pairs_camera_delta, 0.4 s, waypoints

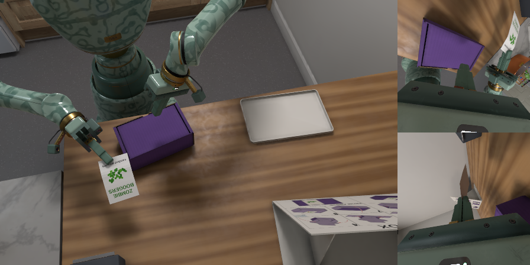R -234 70 812, 72 66 -22, -3 35 94, 0. L -113 -59 852, -40 63 67, -71 25 -66, 0. Base. Camera 876, -2 -51 -86

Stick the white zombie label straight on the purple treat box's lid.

R: position x=+33 y=-98 z=+66 rotation rx=-1.3 ry=-2.8 rz=-4.8 grip=+1 | L: position x=-11 y=+18 z=+4 rotation rx=-4.6 ry=+5.4 rz=+7.4 grip=+1 | base forward=+0 left=+0 turn_left=+0.0
